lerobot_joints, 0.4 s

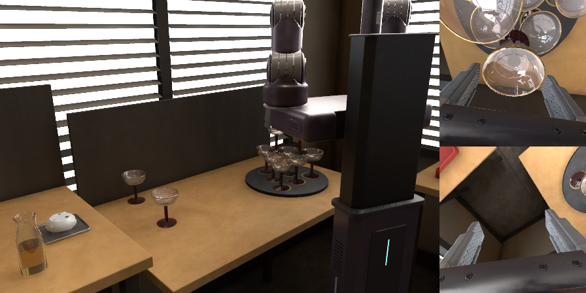R joints 40 10 17 114 0 39 -34, 314 -403 376, 0 0 -100, 9 100 0, 94. L joints -29 19 55 70 -16 30 60, 449 6 245, 17 6 -98, -30 95 1, 94. Torso joints 841. Base. Camera -914 741 597, 91 -32 -28, -34 -94 -2
{"right_j1.pos": 40.0, "right_j2.pos": 9.9, "right_j3.pos": 16.6, "right_j4.pos": 113.8, "right_j5.pos": -0.4, "right_j6.pos": 39.5, "right_j7.pos": -34.4, "right_grip.pos": 100, "left_j1.pos": -29.1, "left_j2.pos": 18.7, "left_j3.pos": 55.3, "left_j4.pos": 70.3, "left_j5.pos": -15.7, "left_j6.pos": 29.7, "left_j7.pos": 60.0, "left_grip.pos": 100, "t1.pos": 841.0, "forward.pos": 0.0, "left.pos": 0.0, "turn_left.pos": 0.0}

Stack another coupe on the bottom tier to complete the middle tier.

{"right_j1.pos": 40.0, "right_j2.pos": 9.9, "right_j3.pos": 16.6, "right_j4.pos": 113.8, "right_j5.pos": -0.4, "right_j6.pos": 39.5, "right_j7.pos": -34.3, "right_grip.pos": 100, "left_j1.pos": -24.2, "left_j2.pos": 7.2, "left_j3.pos": 57.0, "left_j4.pos": 80.5, "left_j5.pos": -13.8, "left_j6.pos": 29.6, "left_j7.pos": 57.1, "left_grip.pos": 100, "t1.pos": 841.0, "forward.pos": -0.1, "left.pos": -0.1, "turn_left.pos": 0.0}
